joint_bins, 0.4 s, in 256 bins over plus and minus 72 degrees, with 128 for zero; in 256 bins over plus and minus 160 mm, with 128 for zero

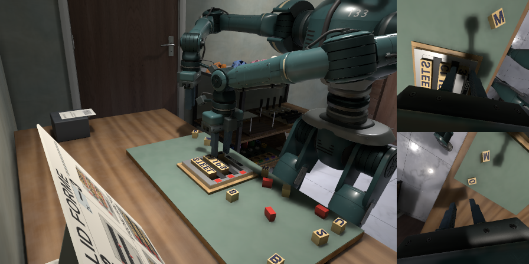R joints 96 68 -108 115 -93 79 -89, 395 -310 130, -1 -1 -100, 70 72 -1, 32. L joints 85 0 -107 79 -92 72 -8, 425 -72 60, 0 0 -100, -100 -3 0, 32. Torso joints 438. Base. Camera 868 521 423, -48 -79 -39, -86 51 4

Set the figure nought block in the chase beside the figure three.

123 120 124 127 123 121 137 74 135 135 132 139 131 133 135 74 129 128 128 128
